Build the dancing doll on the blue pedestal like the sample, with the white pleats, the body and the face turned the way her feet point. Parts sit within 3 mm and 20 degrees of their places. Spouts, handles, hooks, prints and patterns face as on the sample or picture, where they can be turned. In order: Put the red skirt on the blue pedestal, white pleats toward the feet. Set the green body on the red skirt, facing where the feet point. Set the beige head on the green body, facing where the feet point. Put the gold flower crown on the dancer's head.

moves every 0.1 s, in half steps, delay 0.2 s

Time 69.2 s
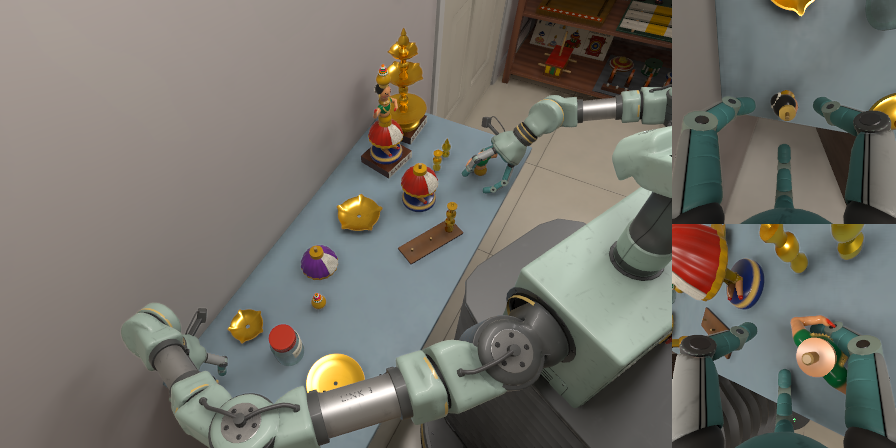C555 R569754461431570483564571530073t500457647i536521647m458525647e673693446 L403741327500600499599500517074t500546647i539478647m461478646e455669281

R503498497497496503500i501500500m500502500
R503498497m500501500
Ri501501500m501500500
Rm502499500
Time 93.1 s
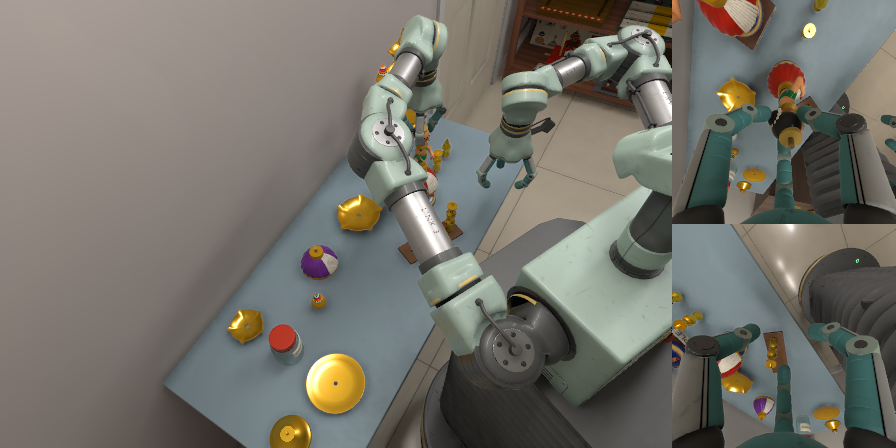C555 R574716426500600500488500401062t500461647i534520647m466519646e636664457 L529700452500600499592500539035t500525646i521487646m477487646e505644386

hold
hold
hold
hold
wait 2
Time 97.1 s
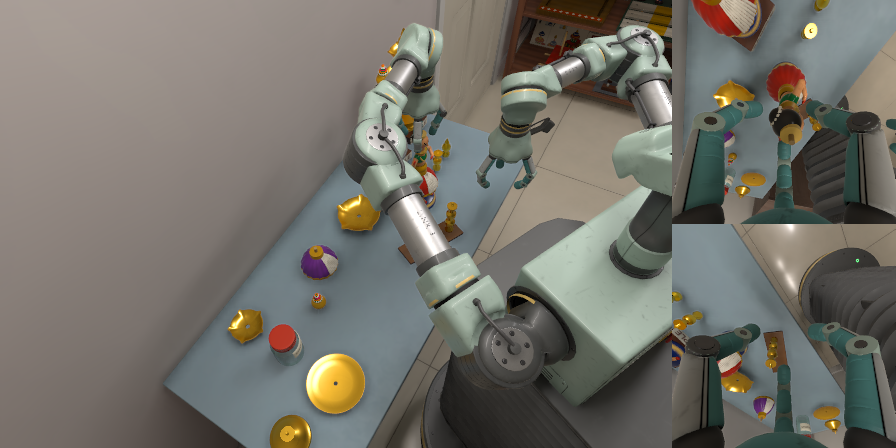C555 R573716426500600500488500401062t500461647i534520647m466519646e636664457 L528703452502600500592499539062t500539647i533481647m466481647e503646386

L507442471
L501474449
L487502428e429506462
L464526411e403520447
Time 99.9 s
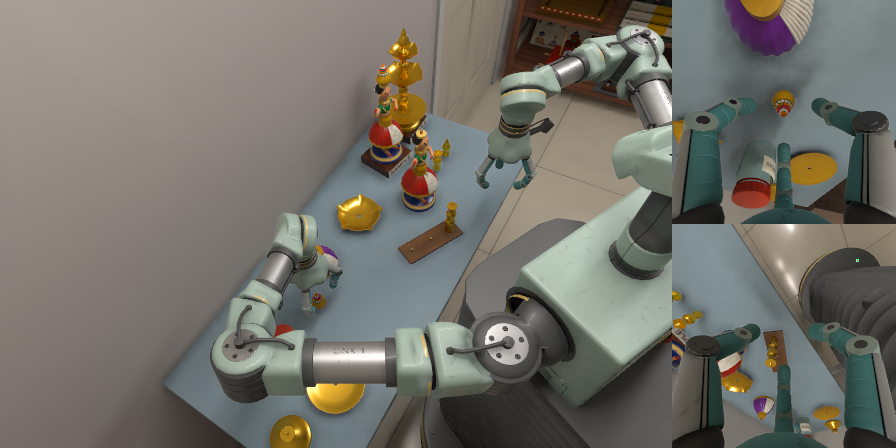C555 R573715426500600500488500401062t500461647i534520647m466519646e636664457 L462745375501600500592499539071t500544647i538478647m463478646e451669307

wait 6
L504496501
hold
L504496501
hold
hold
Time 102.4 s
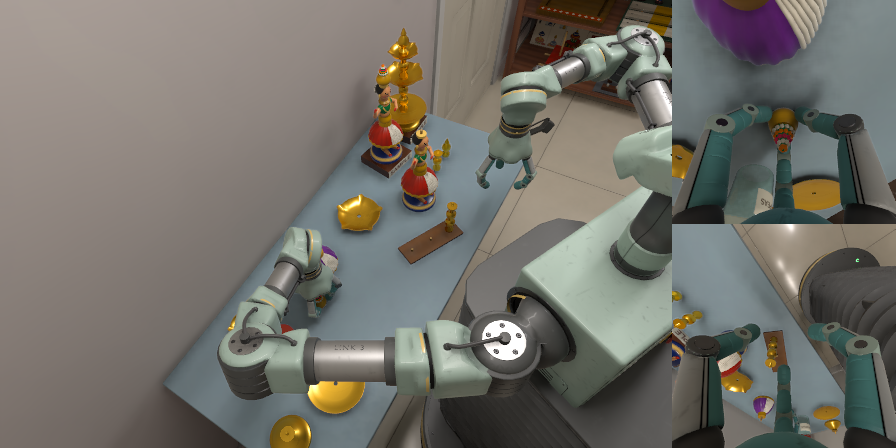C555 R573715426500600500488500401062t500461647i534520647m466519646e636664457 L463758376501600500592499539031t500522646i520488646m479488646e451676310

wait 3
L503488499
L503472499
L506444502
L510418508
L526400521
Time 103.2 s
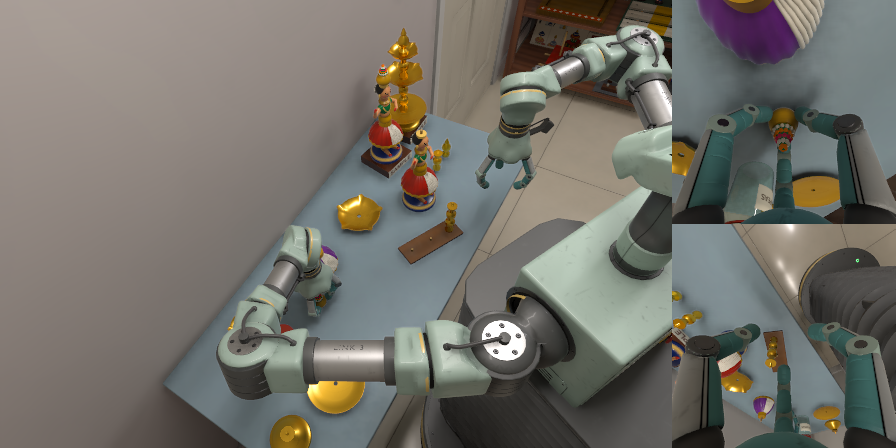C555 R573716426500600500488500401062t500461647i534520647m466519646e636664457 L463756376501600500592499539031t500522646i520488646m479488646e451675310

L543392534
L559398551
L571408564
L581420573
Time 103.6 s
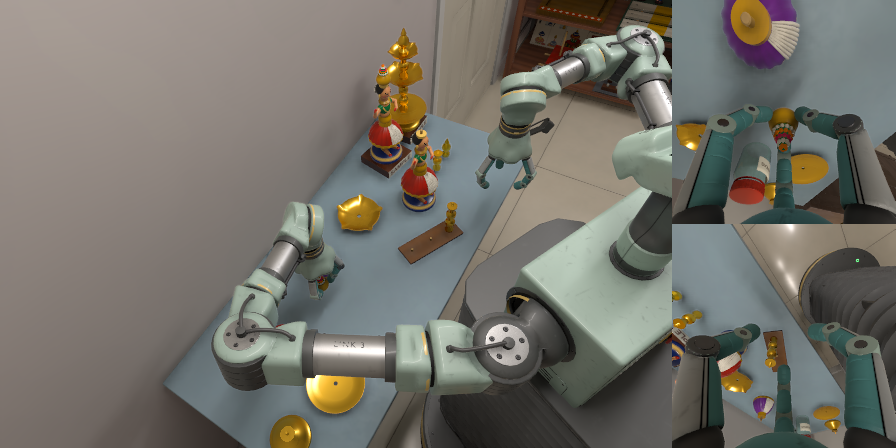C555 R573715426500600500488500401062t500461647i534520647m466519646e636664457 L467739380501600500592499539031t500522646i520488646m479488646e451668311

L586428577
L590434578
L590436578
L589436580
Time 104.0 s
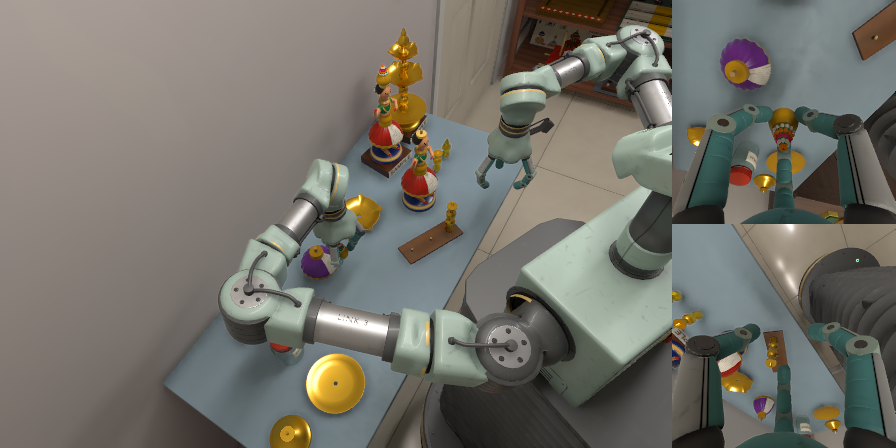C555 R573715426500600500488500401062t500461647i534520647m466519646e636664457 L481726393501600500592500539031t500522646i520488646m479488646e454661325

L587436579
L589436580
L587438579
L587438579
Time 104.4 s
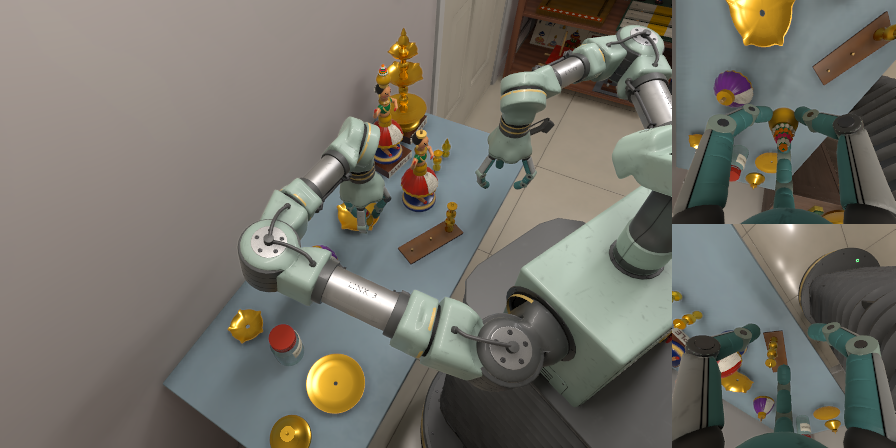C555 R573715426500600500488500401062t500461647i534520647m466519646e636664457 L497715407501600500592500539031t500522646i520488646m479488646e460654343

L587436579m511505496
L586436581
L584436582
L580438585
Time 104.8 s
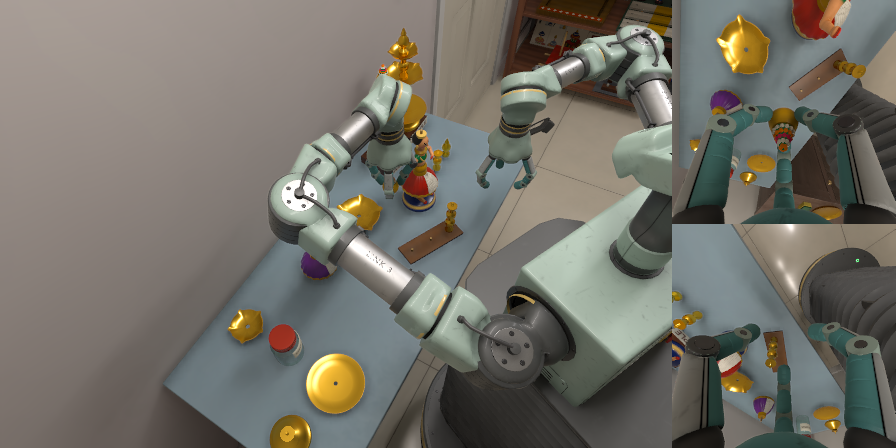C555 R573715426500600500488500401062t500461647i534520647m466519646e636664457 L512704421501600500592500539031t500522646i520488646m479488646e472647360

L576438586
L566440588
L554444586
L530460576
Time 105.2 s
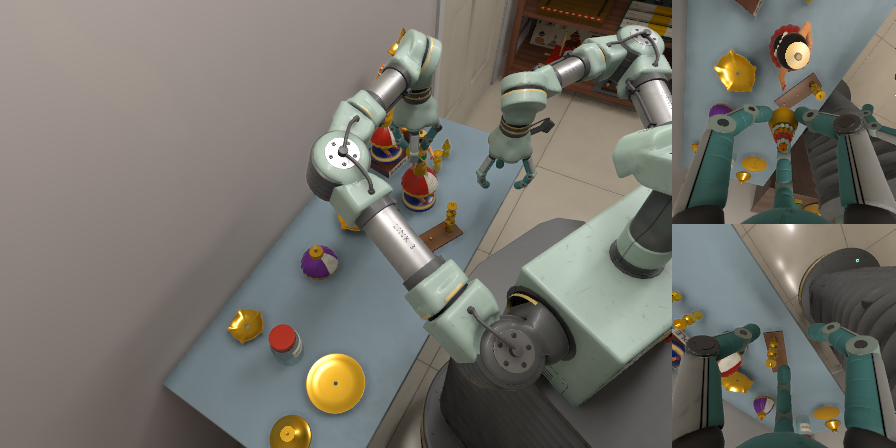C555 R573715426500600500488500401062t500461647i534520647m466519646e636664457 L526694436501600499592500539031t500522646i520488646m479488646e488640374

L508478561
L494504538
L492520520
L495520507
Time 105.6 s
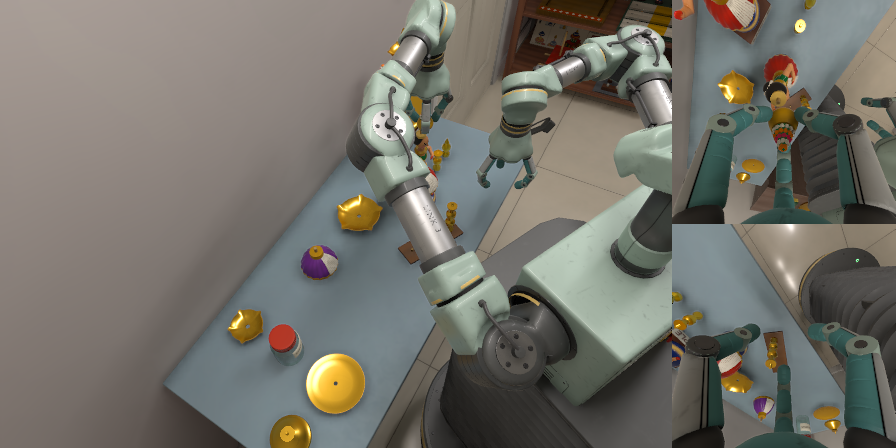C555 R574716426500600500488500401062t500461647i534520647m466519646e636664457 L531688449501600499592500539031t500522646i520488646m479488646e505636383

hold
hold
L500498496
hold
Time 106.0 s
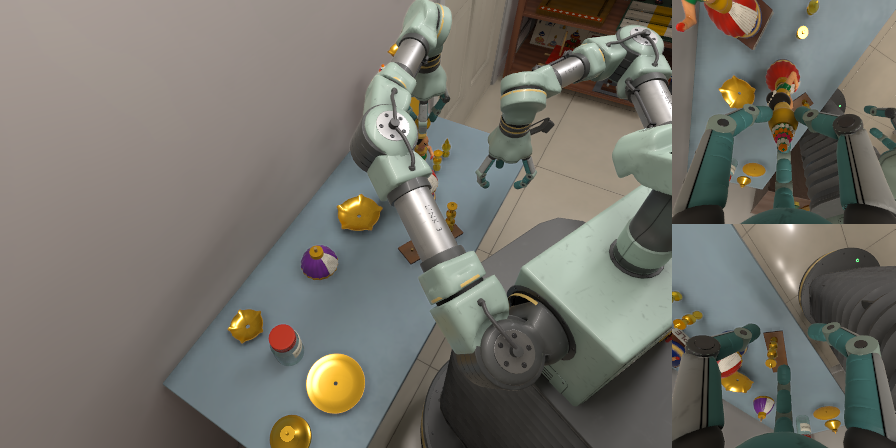C555 R573716426500600500488500401062t500461647i534520647m466519646e635664457 L531691452501600500592499539031t500522646i520488646m479488646e507639385

Li489505495m511505495
hold
hold
hold
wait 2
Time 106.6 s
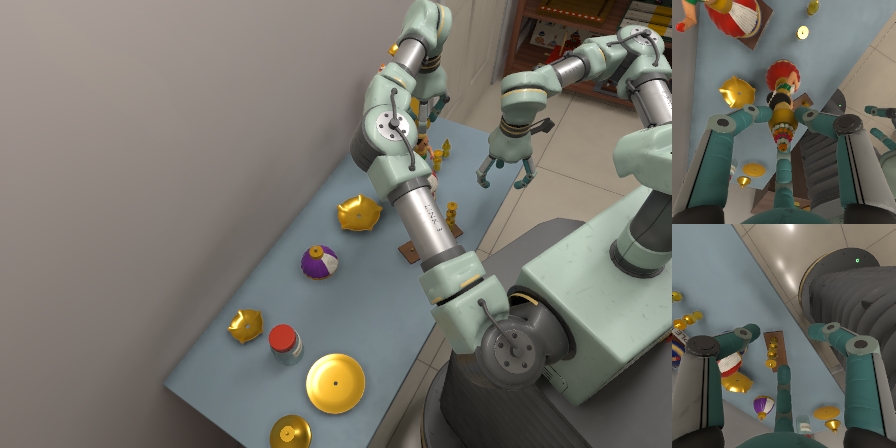C555 R573715426500600500488500401062t500461647i534520647m466519646e636664457 L531691452501600500592499539031t500522646i520488646m479488646e507639385

L498498493
hold
L498498493
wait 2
L500498496
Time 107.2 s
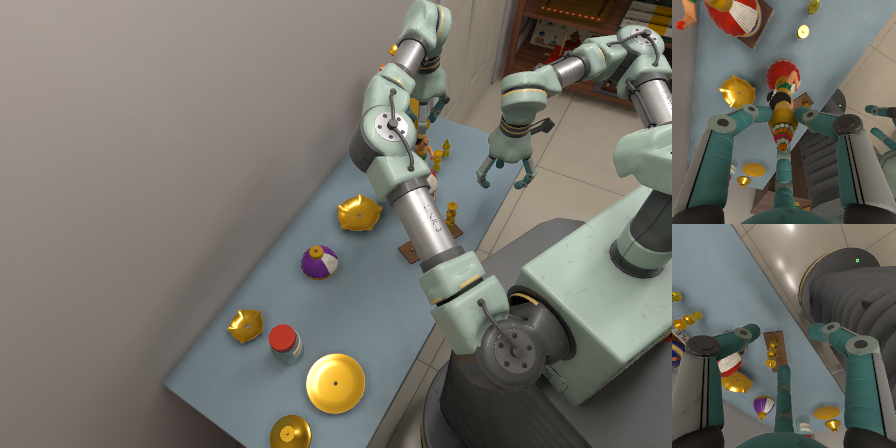C555 R573715426500600500488500401062t500461647i534520647m466519646e636664457 L530691451501600500592499539031t500522646i520488646m479488646e506639385

hold
L498502495498500499500
L497506497496500499500
L499508497
L499508497
L500506496
L500506496
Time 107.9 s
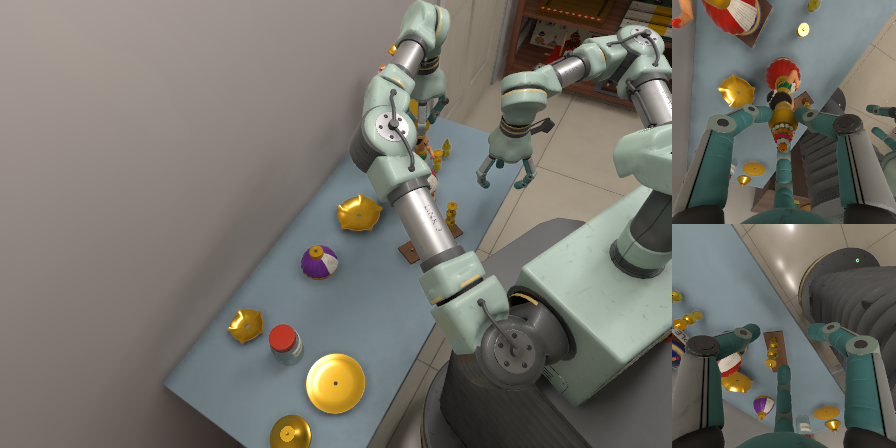C555 R573715426500600500488500401062t500461647i534520647m466519646e636664457 L530692451501600498592499539031t500522646i520488646m479488646e507639385

L500506496
L500506496
L500504496
L500504496
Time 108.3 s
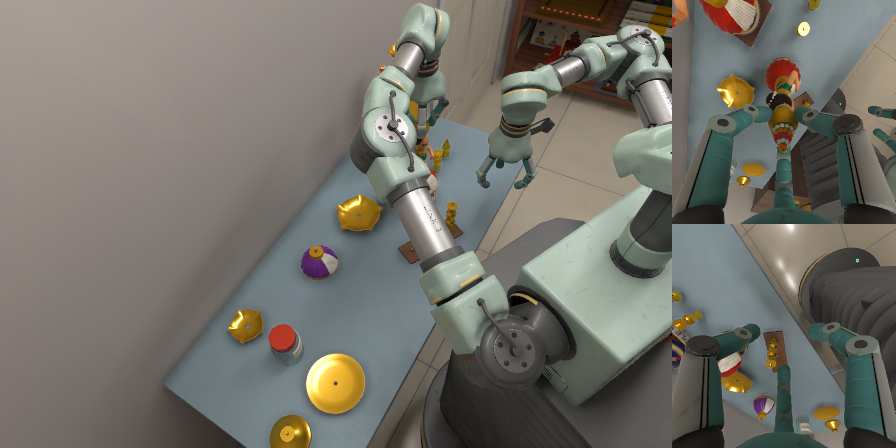C555 R573715426500600500488500401062t500461647i534520647m466519646e636664457 L530694451501600498592500539031t500522646i520488646m479488646e506640385

hold
L500502496
hold
Li488504495
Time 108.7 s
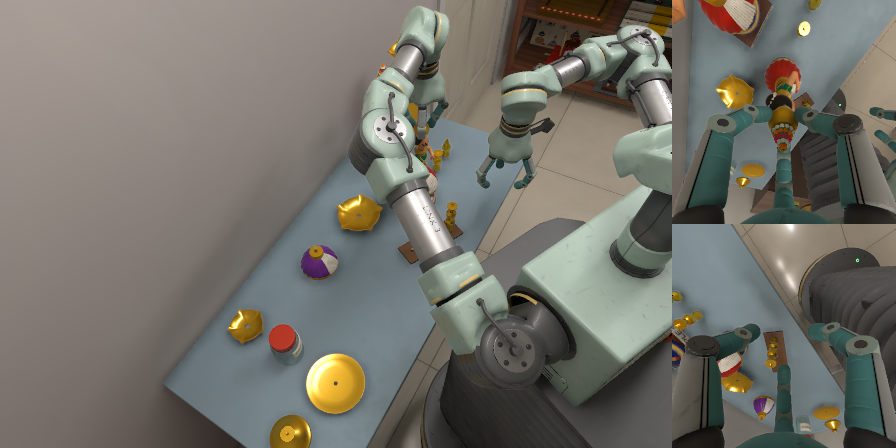C555 R573715426500600500488500401062t500461647i534520647m466519646e636664457 L530695451501600498592500539031t500522646i520488646m479488646e506641385

hold
hold
Lt500496499i494503498m507503498
L500496496t500499500i500501500m501500500
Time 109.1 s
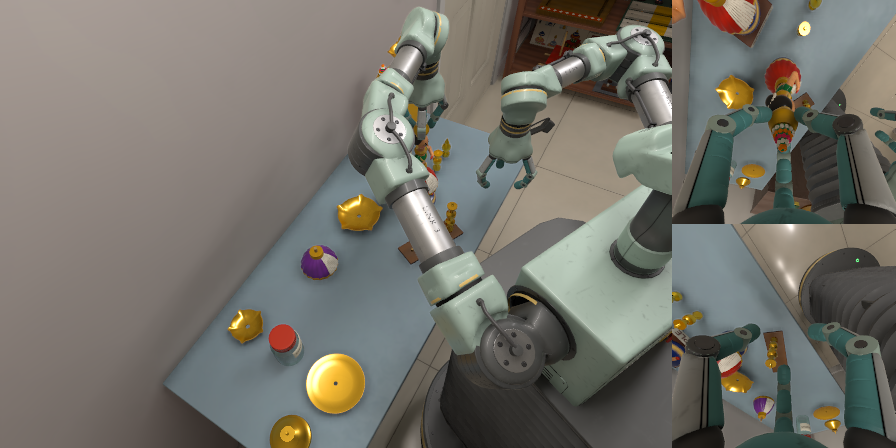C555 R573715426500600500488500401062t500461647i534520647m466519646e636664457 L530695451501600498592500539031t500522646i520487646m479487646e505641385

Lt500502500i501500500m499499500
L500496496t500503500i502499500m498499500
L499488497t500504500i503498500m497498500
L499474497t500508500i506496500m494497500
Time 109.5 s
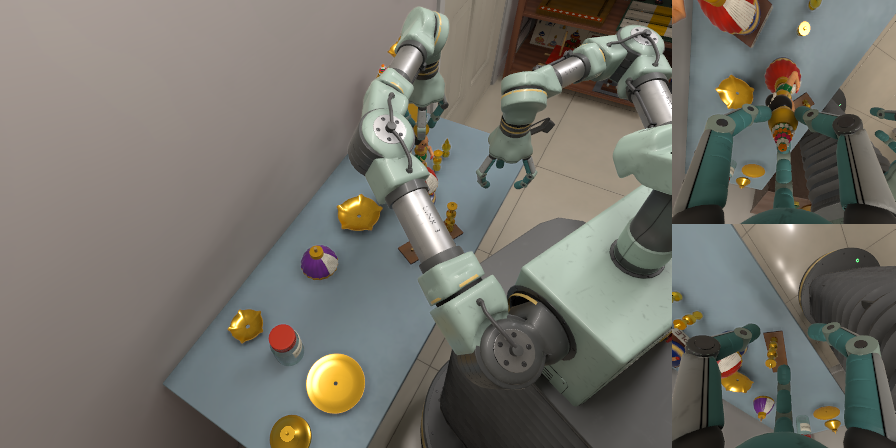C555 R573715426500600500488500401062t500461647i534520647m466519646e636664457 L530695451501600498592500539033t500523647i521487647m478487647e505641385

L501452496t500515500i513493500m487493500
L500436494t500515500i513493500
L501432492
L500436483m496498500
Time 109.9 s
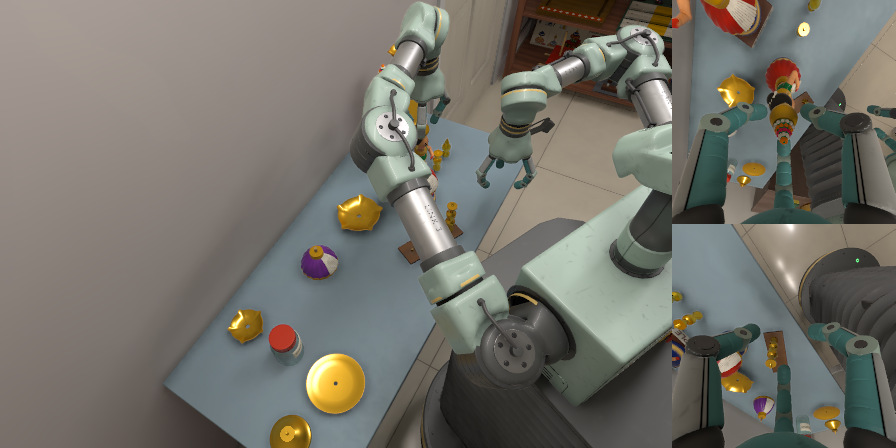C555 R573716426500600500488500401062t500461647i534520647m466519646e636664457 L530691451501600498592500539050t500533647i528483647m471483647e507639385

L501448460
L499460431
L499470403
L500478384
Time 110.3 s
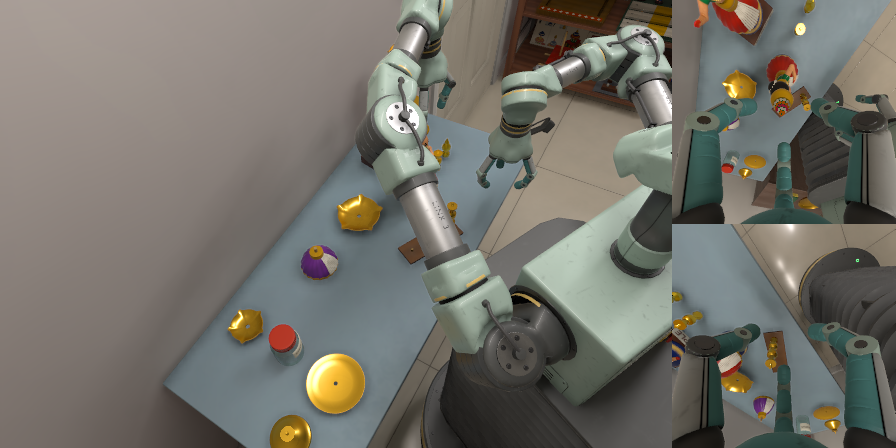C555 R574715426500600500488500401062t500461647i534520647m466519646e636664457 L530681449501600498592500539069t500543647i537478647m463479647e509632383

L502486380
L501492389
L500494412
L501494436e466506472
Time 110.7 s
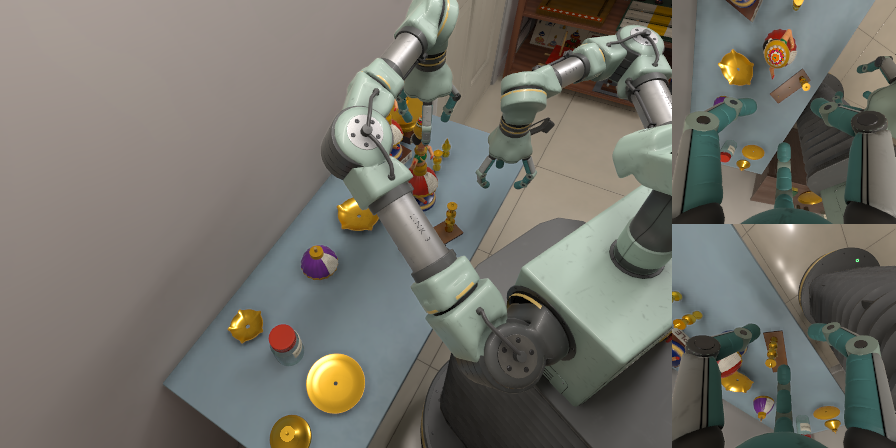C555 R573715426500600500488500401062t500461647i534520647m466519646e636664457 L530677431501600499592499539069t500543647i537478647m463479647e495627371

L502496462
hold
hold
hold
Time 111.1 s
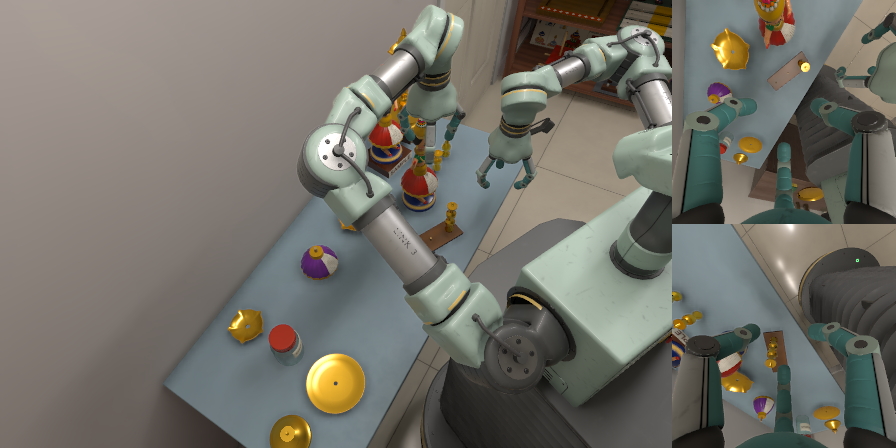C555 R573716426500600500488500401062t500461647i534520647m466519646e636664457 L530676419501600499592499539070t500543647i537478647m463479647e487627365

hold
hold
hold
hold
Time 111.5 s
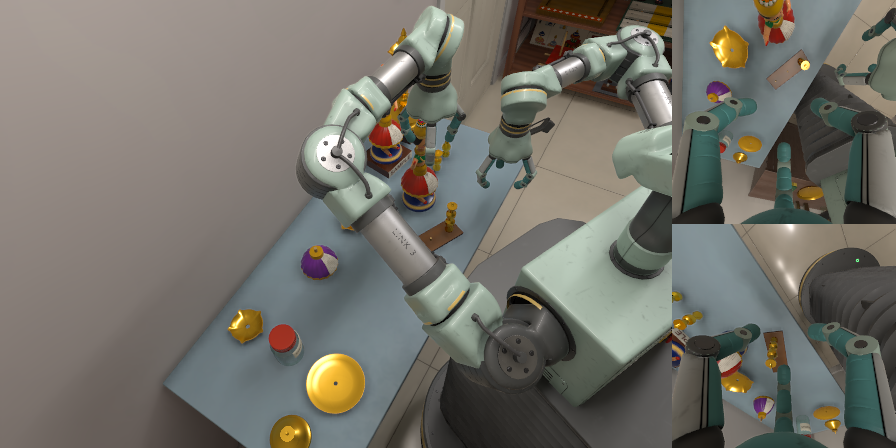C555 R573715426500600500488500401062t500461647i534520647m466519646e636664457 L530676419501600498592499539070t500543647i537478647m463479647e487627364

hold
hold
hold
hold
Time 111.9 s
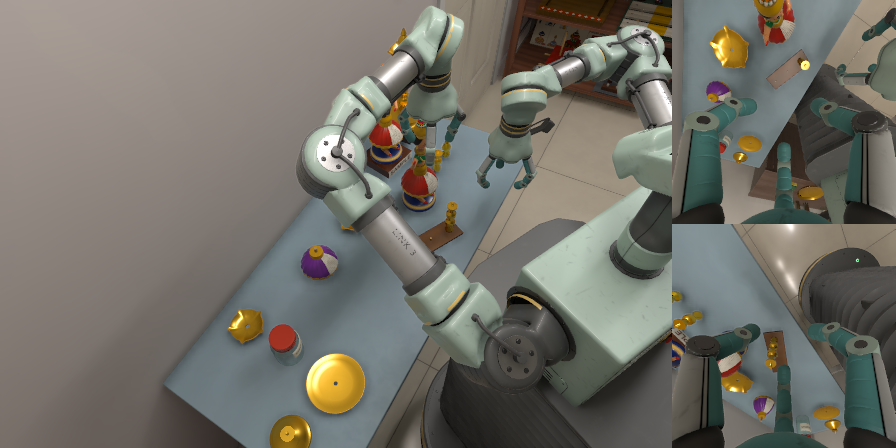C555 R573715426500600500488500401062t500461647i534520647m466519646e636664457 L530676419501600498592499539070t500543647i537478647m463479647e487627364

done
